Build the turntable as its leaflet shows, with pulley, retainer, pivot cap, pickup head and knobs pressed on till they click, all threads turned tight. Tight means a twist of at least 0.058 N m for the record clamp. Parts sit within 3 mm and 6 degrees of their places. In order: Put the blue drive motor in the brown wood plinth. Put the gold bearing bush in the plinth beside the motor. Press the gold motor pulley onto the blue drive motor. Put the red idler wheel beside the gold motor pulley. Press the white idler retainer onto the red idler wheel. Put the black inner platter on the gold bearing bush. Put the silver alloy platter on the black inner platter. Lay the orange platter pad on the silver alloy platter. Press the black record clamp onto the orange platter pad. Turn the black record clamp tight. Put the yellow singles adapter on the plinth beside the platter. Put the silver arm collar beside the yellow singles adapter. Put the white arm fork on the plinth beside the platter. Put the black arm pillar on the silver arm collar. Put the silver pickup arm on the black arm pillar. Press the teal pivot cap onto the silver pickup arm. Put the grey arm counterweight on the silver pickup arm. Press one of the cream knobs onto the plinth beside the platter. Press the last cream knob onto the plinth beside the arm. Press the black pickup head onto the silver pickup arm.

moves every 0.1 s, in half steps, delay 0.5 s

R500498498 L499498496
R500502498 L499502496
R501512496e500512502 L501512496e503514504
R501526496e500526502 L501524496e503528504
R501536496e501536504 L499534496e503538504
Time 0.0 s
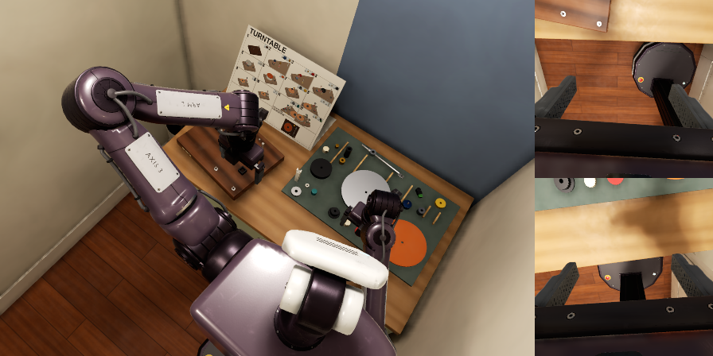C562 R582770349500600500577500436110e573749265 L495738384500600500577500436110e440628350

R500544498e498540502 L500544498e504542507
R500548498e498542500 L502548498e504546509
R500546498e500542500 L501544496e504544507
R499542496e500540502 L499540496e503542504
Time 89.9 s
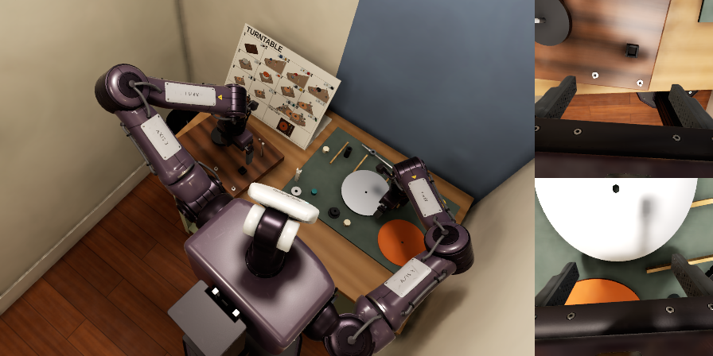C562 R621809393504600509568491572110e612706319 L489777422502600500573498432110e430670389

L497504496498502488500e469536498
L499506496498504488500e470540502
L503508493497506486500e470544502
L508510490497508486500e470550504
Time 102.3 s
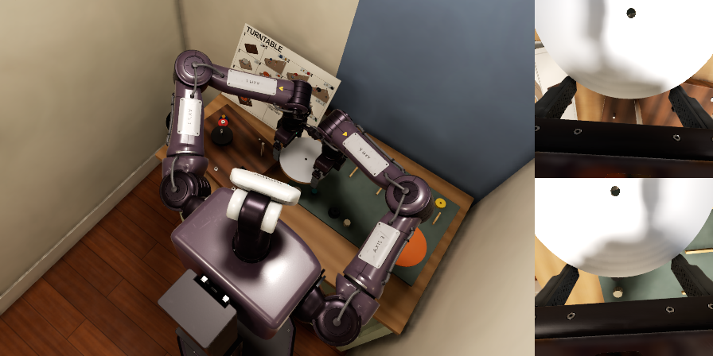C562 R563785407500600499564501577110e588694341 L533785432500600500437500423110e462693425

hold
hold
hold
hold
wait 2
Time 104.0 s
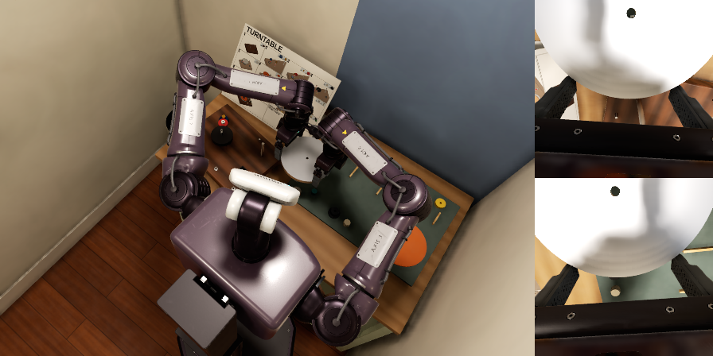C562 R565785409502600498564501577110e587694342 L534785433499600501437500422110e465693425

hold
R471490516 L526488477
R478490511 L521488482
L519490482
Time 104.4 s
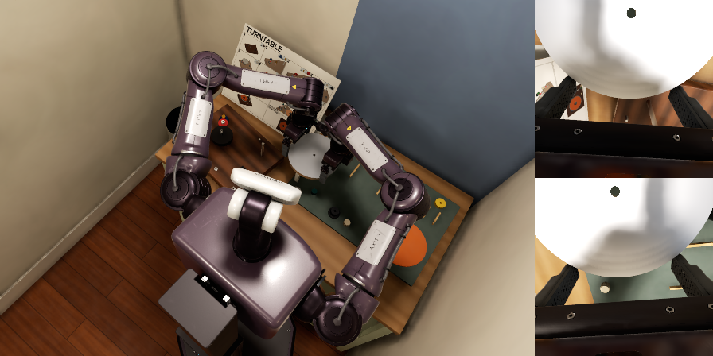C562 R570785412502600497564501577110e586694343 L540784436498600502437500422110e471693425

R479492508
hold
R480492510
B500501501
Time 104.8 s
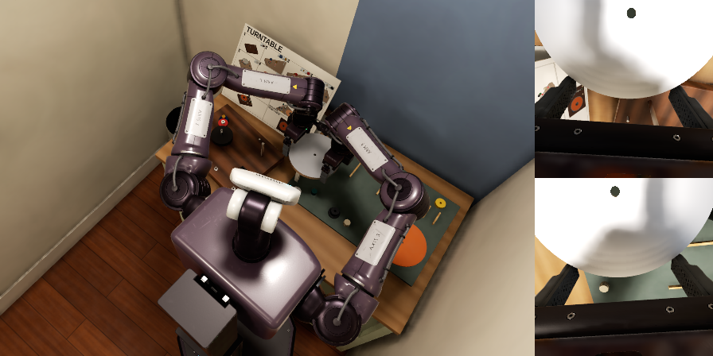C562 R570784412502600497564501577110e586694343 L540784437498600501437500422110e471693425

B499507507
B497518518
B495530530
B493540540
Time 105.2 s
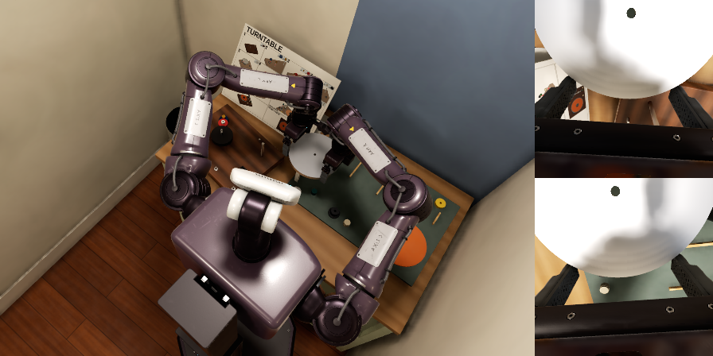C562 R570784412501600499564501577110e588694342 L540784437500600500437500423110e470693425

B491548548
B490552552
B490551552
B491547548
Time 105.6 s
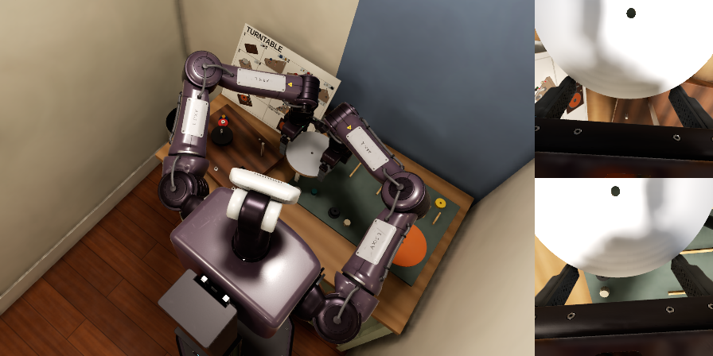C562 R566784415500600499562501578110e584694346 L536784439499600501439500421110e464693426

B493541541
B494532532
B496520521
hold
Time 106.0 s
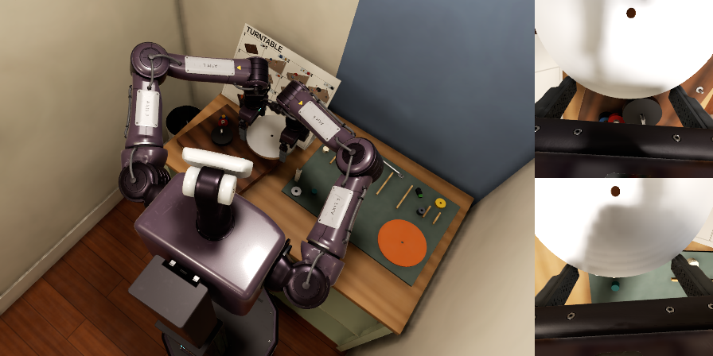C562 R531784434501600499550501586110e559694368 L497784453500600500450500413110e429693430

hold
hold
hold
hold
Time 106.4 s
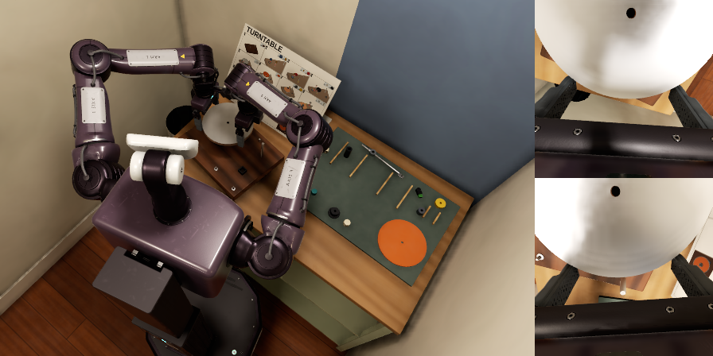C562 R497784446501600499539501592110e535694384 L461784461500600500462500408110e398693430

hold
hold
hold
hold
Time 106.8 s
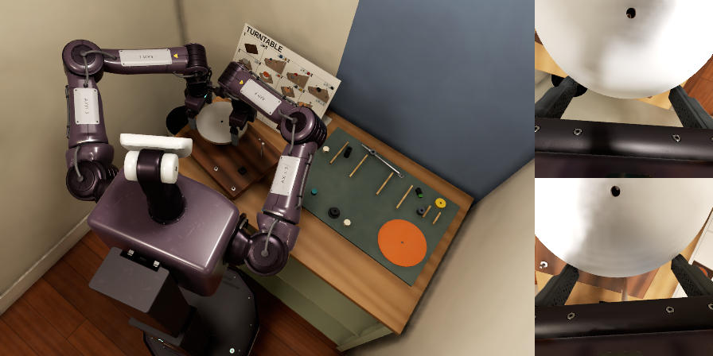C562 R495784447500600499538501593110e532694385 L459784461499600500463500407110e395693429

hold
hold
hold
R474508505 L520508490
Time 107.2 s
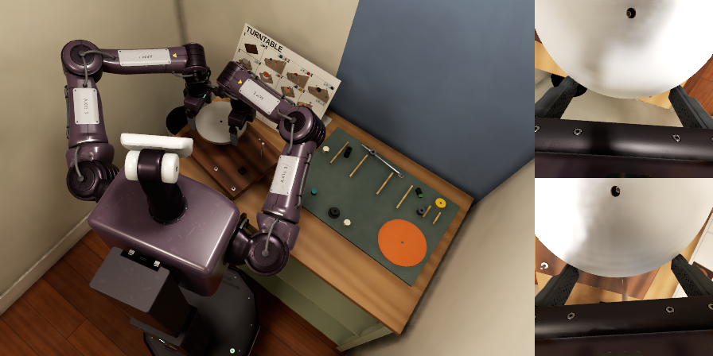C562 R493784447501600499538501593110e531694386 L457784461500600500463500407110e394693429

R474524505 L520524490
R474530505 L520528490
R476524505 L522524489
R476516503 L522516489
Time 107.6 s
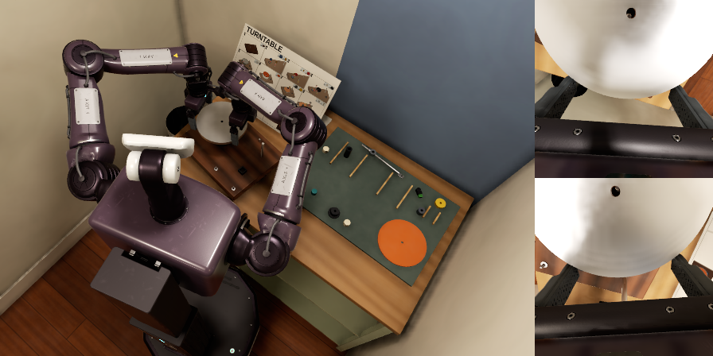C562 R494784447501600499538501593110e532694386 L458784461500600500463500407110e394693429

R476508503 L522508488
R476504503 L522504488
R476504503 L522502489
L522498489
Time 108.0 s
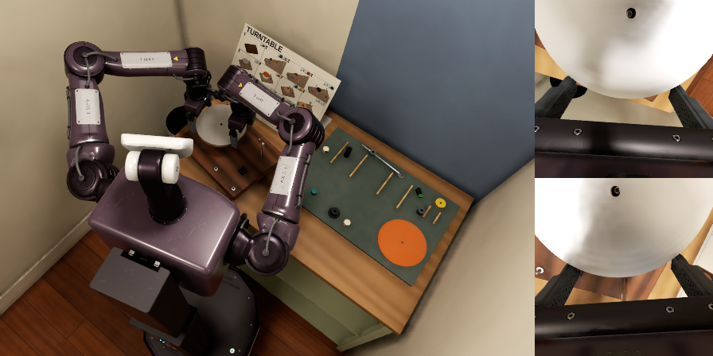C562 R494790447501600499538501593110e531697387 L457789462500600500463500407110e394696430

hold
hold
R478504504 L524504489
R478516504 L524516489
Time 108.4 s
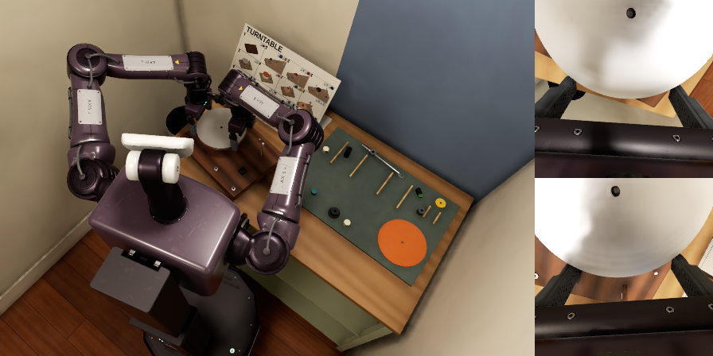C562 R493794447501600499538501593110e531700388 L457794462500600500463500407110e395698431

R476520505 L522520489
R476518505 L522516489
R478512502 L524512487
R478506502 L524504487
